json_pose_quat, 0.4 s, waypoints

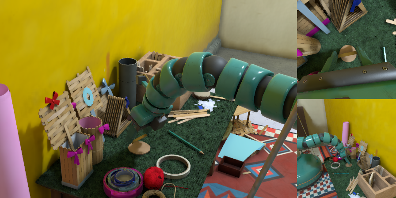R 663 24 47, 40 17 -90, 38 -92 0, 57. Camera -193 364 659, 81 -34 -48, -38 -93 3
{"arm": {"position": [0.663, 0.024, 0.047], "rotation": [0.044, -0.956, -0.190, -0.219], "gripper": 0.057}}

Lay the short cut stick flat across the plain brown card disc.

{"arm": {"position": [0.663, 0.023, 0.034], "rotation": [0.044, -0.956, -0.191, -0.219], "gripper": 0.047}}
